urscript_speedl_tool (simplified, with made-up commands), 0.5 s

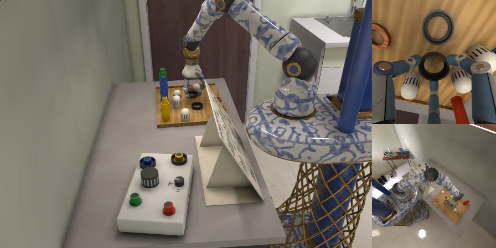R 10 696 1454, 0 100 0, -100 0 6, 50, tips 0 -33 146, 28 16 146, -29 17 146. Base. Camera 1552, -2 51 86, 100 3 0

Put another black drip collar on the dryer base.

speedl(in_tool([0.203, 0.037, -0.092, 0.00, 0.00, -0.02]), a=5)
rq_move(192)
set_thumb([0.000, 0.000, 0.000])
set_index([0.000, 0.000, 0.000])
set_middle([0.000, 0.000, 0.000])
set_base([0.000, 0.000, 0.000])
